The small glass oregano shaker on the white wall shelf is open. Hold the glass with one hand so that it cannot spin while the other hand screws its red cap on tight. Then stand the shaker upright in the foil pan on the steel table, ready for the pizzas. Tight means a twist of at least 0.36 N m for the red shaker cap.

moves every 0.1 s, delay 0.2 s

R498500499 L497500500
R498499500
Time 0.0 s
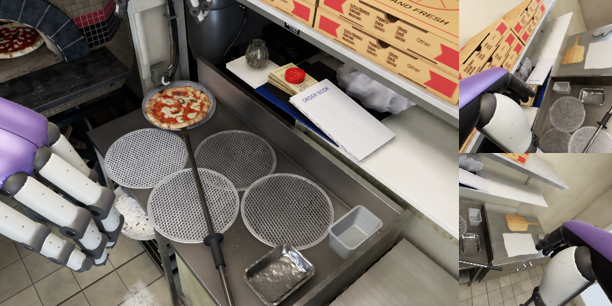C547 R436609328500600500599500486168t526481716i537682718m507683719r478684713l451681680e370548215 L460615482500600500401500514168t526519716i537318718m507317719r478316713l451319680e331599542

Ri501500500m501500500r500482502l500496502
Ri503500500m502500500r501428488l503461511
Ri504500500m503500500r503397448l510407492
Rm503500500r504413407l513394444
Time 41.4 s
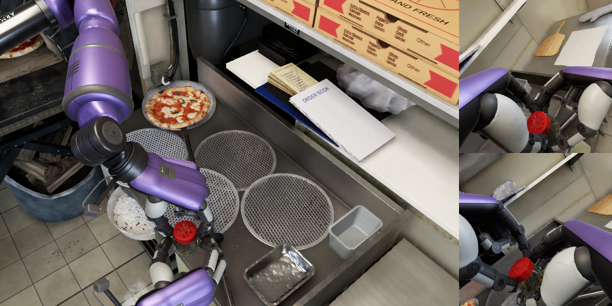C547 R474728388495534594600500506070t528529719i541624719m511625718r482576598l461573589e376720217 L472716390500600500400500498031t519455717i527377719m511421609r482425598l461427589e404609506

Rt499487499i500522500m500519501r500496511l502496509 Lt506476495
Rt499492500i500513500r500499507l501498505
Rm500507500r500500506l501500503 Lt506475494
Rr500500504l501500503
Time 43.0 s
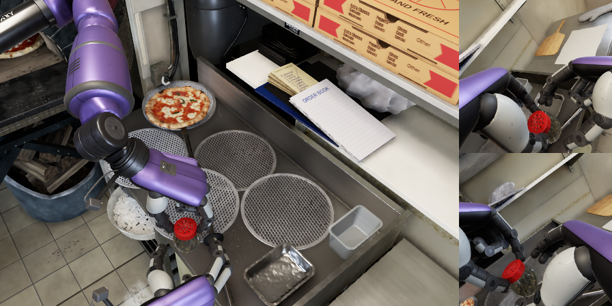C547 R474728381495534594600500506106t526516718i541648719m511648719r483571616l463568604e375718209 L473718396500600500400500498031t524456718i527377719m511421609r482425598l461427589e399610510

L535526506500488500500t504475494i502525494
R497500501 L540529502501486499500
L541530500501486499500
L541531500501486498500e536516458
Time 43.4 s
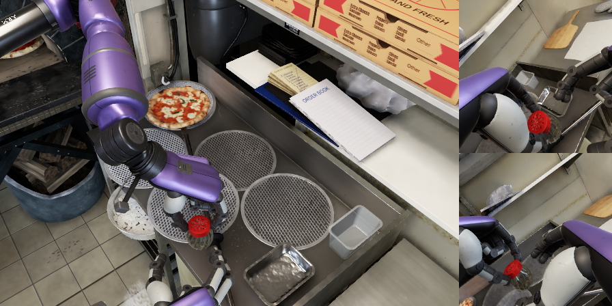C547 R475728377494534594600500506106t526516718i541648719m511648719r483571616l463568604e375716206 L485727400498600499401498483031t524456718i527377719m511421609r482425598l461427589e407615503

L542531500501486497500e535519456
L542531500501485496500e533522455
L542531500501485496500
R497500501 L542531500501486496500
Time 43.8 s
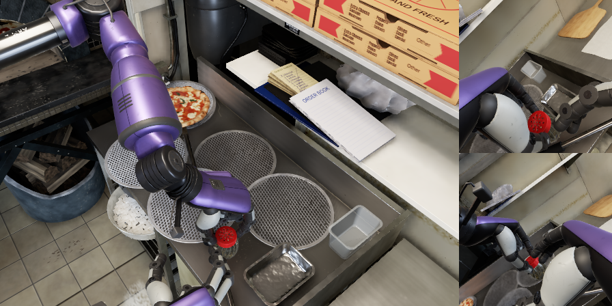C547 R475728376494534594600500506106t526516718i541648719m511648719r483571616l463568604e375716206 L504741400496600500407497463031t525456718i526377719m511421609r482425598l461427589e419621488

L541530500500488496500
L540531502500490495500
L540533504501493495500
L537534505
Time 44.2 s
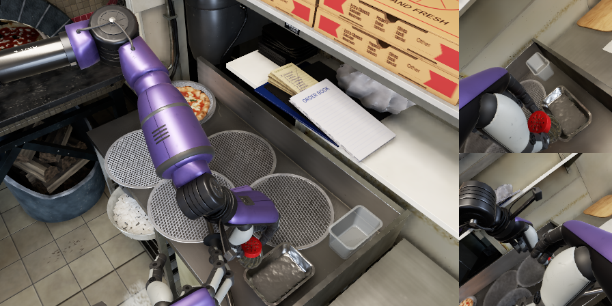C547 R475728376494534594600500506106t526516718i541648719m511648719r483571616l463568604e375716205 L522756401496600500417496445031t525456718i526377719m511421609r482425598l461427589e428631473

L534534505500499495500
L527532505
L518530504
L509527503
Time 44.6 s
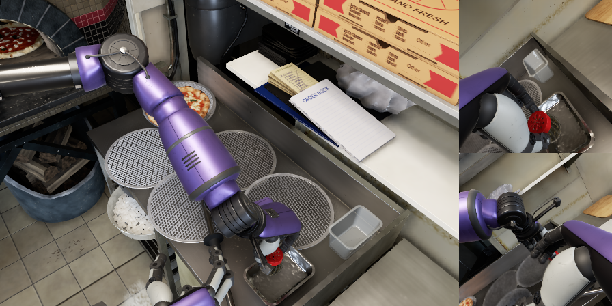C547 R475728376494534594600500506106t526516718i541648719m511648719r483571616l463568604e375716205 L538771403495600500419496441031t525456718i526377719m511421609r482425598l461427589e432643461

L503524500
L499519499
L498513499
L498508499
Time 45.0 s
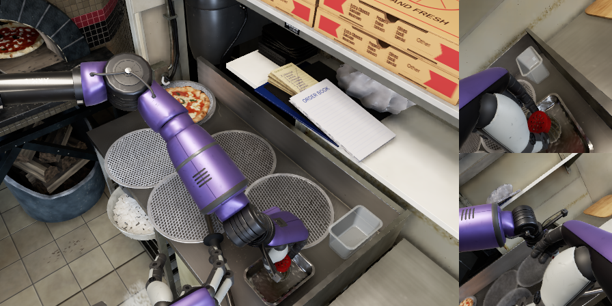C547 R475728376494534594600500506106t526516718i541648719m511648719r483571616l463568604e375716206 L543784404497600500419498441031t525456718i526377719m511421609r482425598l461427589e433650457

L498504499
L498502500
L498500500
hold
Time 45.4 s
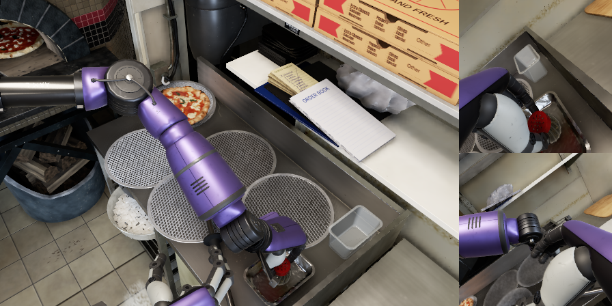C547 R474728376494534594600500507106t526516718i541648719m511648719r483571616l463568604e375716205 L543787404500600500419500441031t525456718i526377719m511421609r482425598l461427589e432652457

hold
Lt502486497i502514497
Lt500499500i500501500
Lt500501500i500499500l500500501
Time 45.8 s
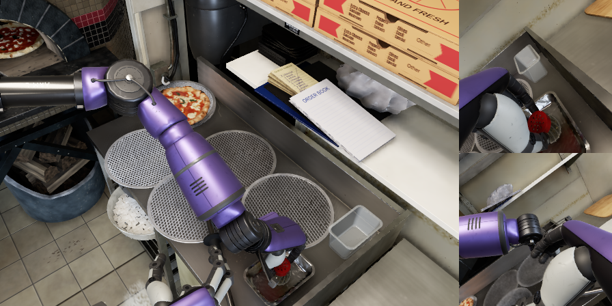C547 R474728376494534594600500507106t526516718i541648719m511648719r483571616l463568604e375716205 L543787404500600500419500441031t525456718i526377719m511421609r482425598l461427589e432652457

Lt500503500i500497500l500500501
Lt500503500i500497500l501500500
Lt500509500i500493500m500501504r500501503l501501502
Lt501515500i500487500m500503511r500503507l501503506
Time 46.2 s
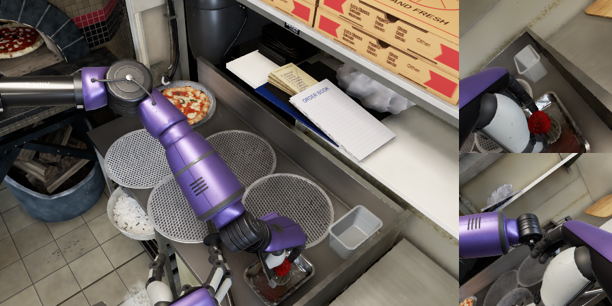C547 R474728376494534594600500507106t526516718i541648719m511648719r483571616l463568604e375716205 L543787404500600500419500441035t525459718i526374719m511421609r482425598l460427589e432652457

Li500491500m500504513r500502506l502505507
Lm499502513r500503510l502503509
Lt500502500m499500509r500501507l501500506
Lm500499506r500500506l501499505
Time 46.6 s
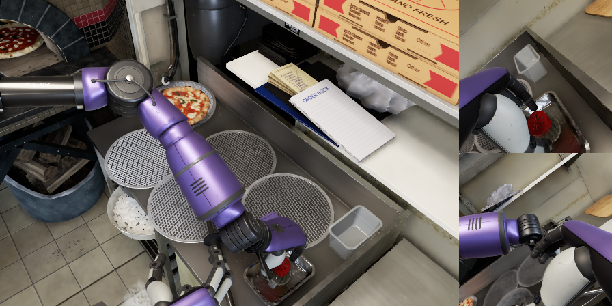C547 R474728377494534594600500507106t526516718i541648719m511648719r483571616l463568604e375716205 L543788404500600500419500441053t526473718i526363719m511425621r483427604l462431595e432652457

Lm500499503r500500504l501500503
Lr500500504l501500503
Lm500500501l501500503
L498496500r500501502l501500502
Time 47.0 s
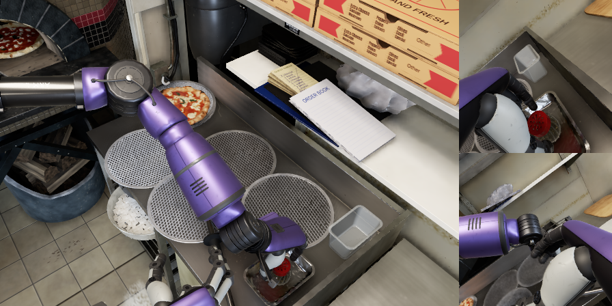C547 R474728377494534594600500507106t526516718i541648719m511648719r483571616l463568604e375716205 L543788404500600500419500441055t526474718i526363719m511424629r483429612l463431602e432652457

L498492500
L498485500r500501501
L498477500
L495468498e504489491
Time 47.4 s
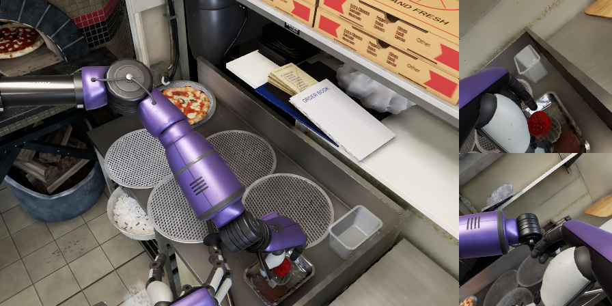C547 R475728377494534594600500507106t526516718i541648719m511648719r483571616l463568604e375716205 L543786403500600500419500441055t526474718i526363719m511424630r483429615l463431604e432650458

L492459496
L489453493
L488452492
L489458493
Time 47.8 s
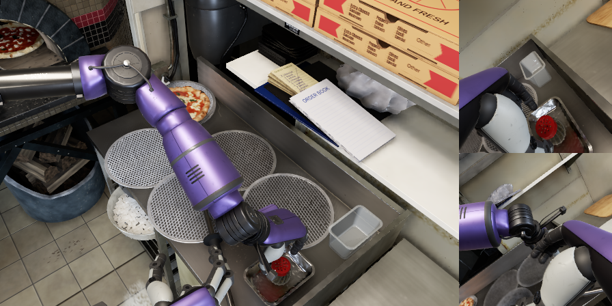C547 R475728377494534594600500507106t526516718i541648719m511648719r483571616l463568604e375716205 L541771402502600500419502441054t526474718i526363719m511424630r483430615l463431604e432640463

R498500501 L492470495
L494483497
L497493499
hold
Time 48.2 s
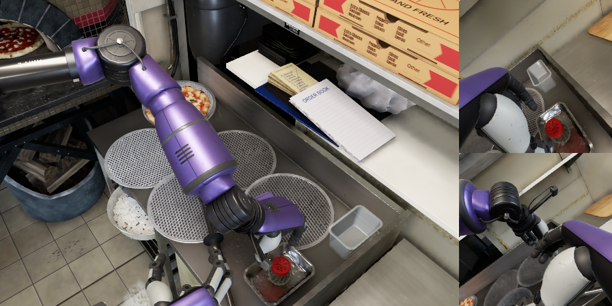C547 R474728377494534594600500507106t526516718i541648719m511648719r483571616l463568604e375716205 L537756399502600500419502441054t526474718i526363719m511424630r483430615l463431604e431632466

hold
L498499500
hold
hold
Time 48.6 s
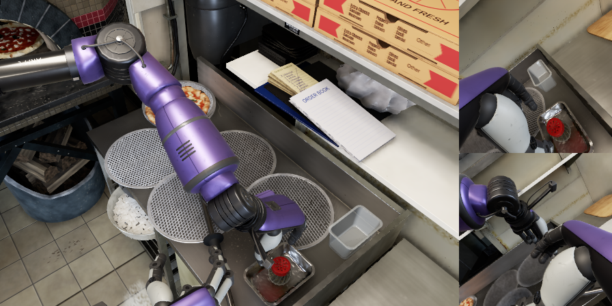C547 R475728377494534594600500507106t526516718i541648719m511648719r483571616l463568604e375716205 L537755399500600500419500441054t526474718i526363719m511424630r483430615l463431604e431632465

L498499499
hold
hold
hold
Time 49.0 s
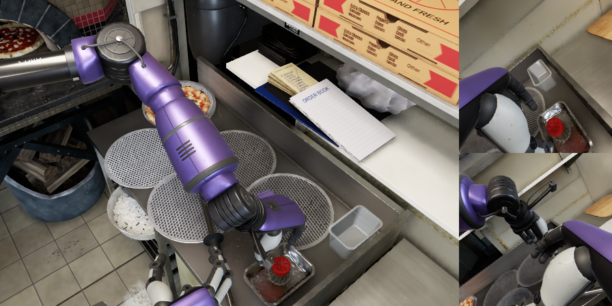C547 R475728377494534594600500507106t526516718i541648719m511648719r483571616l463568604e375716206 L537755399500600500419500441054t526474718i526363719m511424630r483430615l463431604e431632465

hold
hold
hold
hold
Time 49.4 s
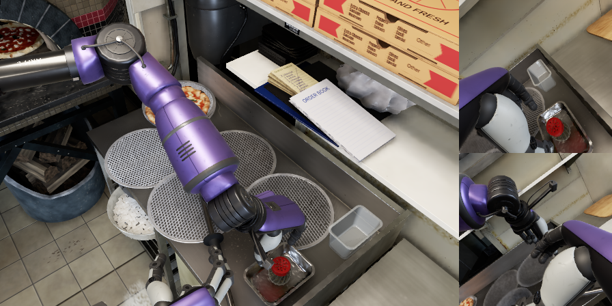C547 R475728377494534594600500507106t526516718i541648719m511648719r483571616l463568604e375716205 L537755399500600500419500441054t526474718i526363719m511424630r483430615l463431604e431632465

hold
hold
hold
hold
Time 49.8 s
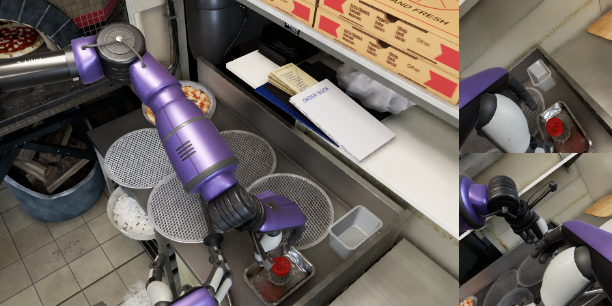C547 R475728377494534594600500507106t526516718i541648719m511648719r483571616l463568604e375716205 L537755399500600500419500441054t526474718i526363719m511424630r483430615l463431604e431632465

hold
hold
hold
hold
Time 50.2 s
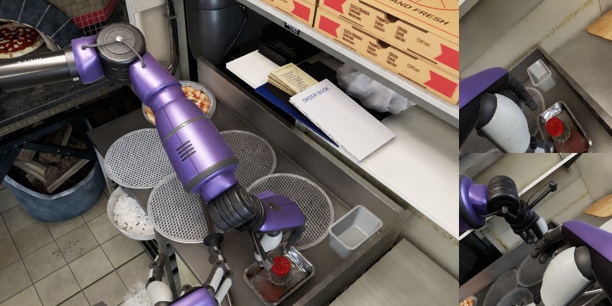C547 R475728377494534594600500507106t526516718i541648719m511648719r483571616l463568604e375716205 L537755399500600500419500441054t526474718i526363719m511424630r483430615l463431604e431632465

hold
hold
hold
hold
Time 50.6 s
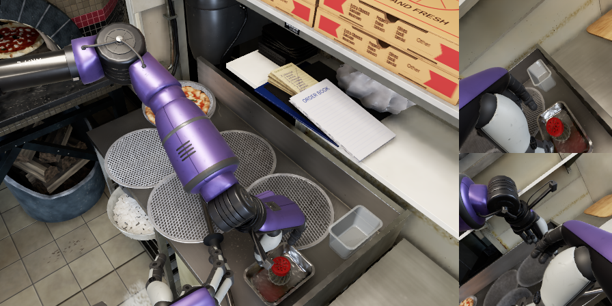C547 R475728377494534594600500507106t526516718i541648719m511648719r483571616l463568604e375716205 L537755399500600500419500441054t526474718i526363719m511424630r483430615l463431604e431632465

done
